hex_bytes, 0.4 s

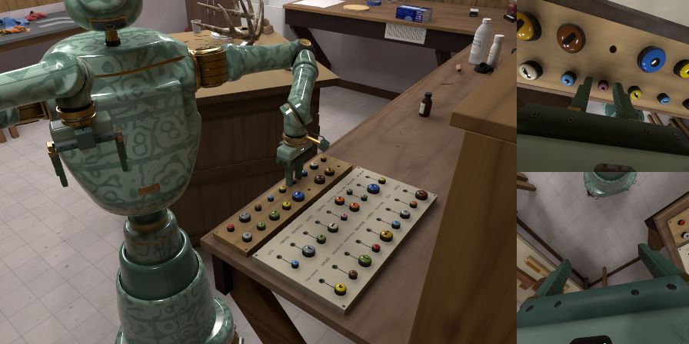R -355 462 733, 0 100 0, 89 0 45, 110. L 86 683 1021, -1 100 0, -64 0 -77, 35. Base. Camera 699, -1 54 84, 100 3 0

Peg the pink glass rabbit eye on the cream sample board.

800800800800800800000800800800800800800FFF800800800
